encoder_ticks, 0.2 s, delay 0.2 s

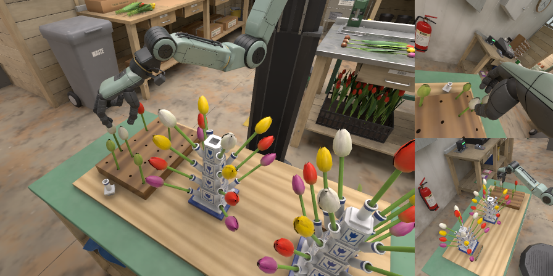R joints 31 20 92 -15 -68 19, 629 -373 1018, 10 -13 -99, 63 -76 16, 42, tips 19 26 148, 31 87 150, 8 87 150, -13 48 79. Torso joints 785. Camera 1029 113 1431, -68 -32 -66, -41 91 -2
2402,2279,3093,1877,1271,2261,42,19,26,148,31,87,150,8,87,150,-13,48,79,785

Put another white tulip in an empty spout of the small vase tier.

2408,2271,3068,1882,1311,2262,34,19,31,148,31,82,150,8,82,150,-13,48,80,785
